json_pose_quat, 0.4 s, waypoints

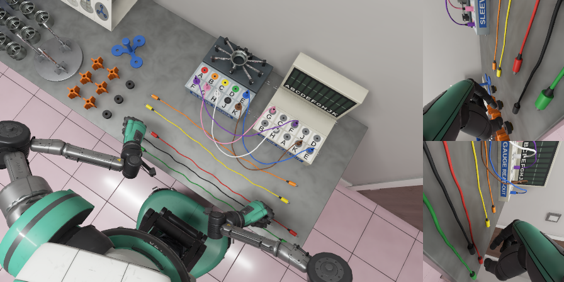R 328 -250 877, -2 -79 -62, 100 -2 0, 9, tips 15 30 124, 15 64 126, 6 44 74, -10 40 66, -22 39 60. L 339 355 879, 1 79 -61, -100 1 0, 8, tips 16 -31 124, 15 -64 125, 7 -43 74, -10 -40 66, -22 -39 59. Base. Camera 275 -58 1877, 18 12 -98, 54 -84 0
{"right": {"position": [0.328, -0.250, 0.877], "rotation": [0.306, 0.642, 0.630, -0.314], "gripper": 0.009, "thumb": [0.015, 0.030, 0.124], "index": [0.015, 0.064, 0.126], "middle": [0.006, 0.044, 0.074], "ring": [-0.010, 0.040, 0.066], "little": [-0.022, 0.039, 0.060]}, "left": {"position": [0.339, 0.355, 0.879], "rotation": [0.313, -0.631, 0.638, 0.311], "gripper": 0.008, "thumb": [0.016, -0.031, 0.124], "index": [0.015, -0.064, 0.125], "middle": [0.007, -0.043, 0.074], "ring": [-0.010, -0.040, 0.066], "little": [-0.022, -0.039, 0.059]}, "base": [0.000, 0.000, 0.000]}

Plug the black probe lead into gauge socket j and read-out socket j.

{"right": {"position": [0.329, -0.251, 0.848], "rotation": [0.306, 0.645, 0.628, -0.311], "index": [0.014, 0.064, 0.125], "middle": [0.006, 0.044, 0.073], "ring": [-0.010, 0.040, 0.065], "little": [-0.021, 0.039, 0.059]}, "left": {"position": [0.339, 0.355, 0.848], "rotation": [0.311, -0.633, 0.638, 0.309], "thumb": [0.015, -0.031, 0.124], "middle": [0.007, -0.044, 0.074], "ring": [-0.010, -0.041, 0.066], "little": [-0.021, -0.040, 0.058]}}
